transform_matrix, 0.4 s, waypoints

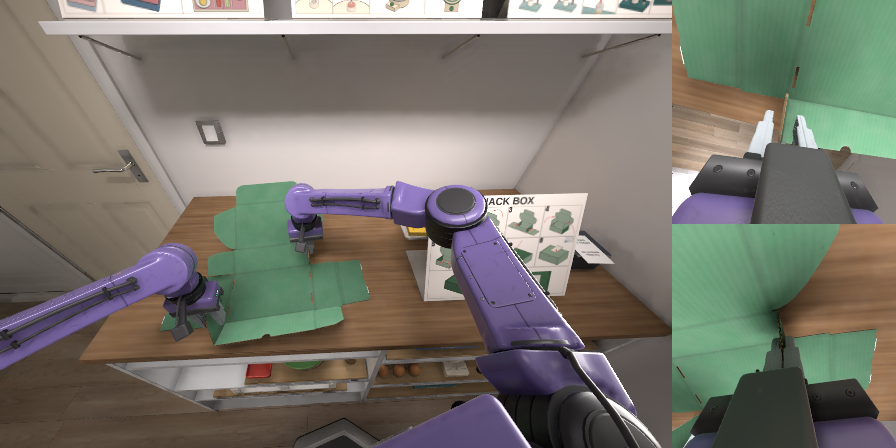R 601 -87 66, 10 -1 -99, -15 -99 0, 6. L 455 186 65, 0 -1 -100, -15 -99 1, 30. Base. Head -18 43. Camera 129 -25 609, 70 -23 -68, -31 -95 0
right matrix: 0.984 -0.148 0.103 0.601 -0.147 -0.989 -0.015 -0.087 0.104 -0.001 -0.995 0.066; gripper: 0.006
left matrix: 0.988 -0.152 -0.005 0.455 -0.152 -0.988 -0.007 0.186 -0.004 0.008 -1.000 0.065; gripper: 0.030
base: 0.000 0.000 0.000
head: -0.316 0.749

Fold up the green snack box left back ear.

right matrix: 0.984 -0.145 0.103 0.601 -0.144 -0.989 -0.015 -0.087 0.104 0.000 -0.995 0.066; gripper: 0.000
left matrix: 0.988 -0.152 -0.003 0.485 -0.152 -0.988 0.000 0.180 -0.003 0.000 -1.000 0.064; gripper: 0.046
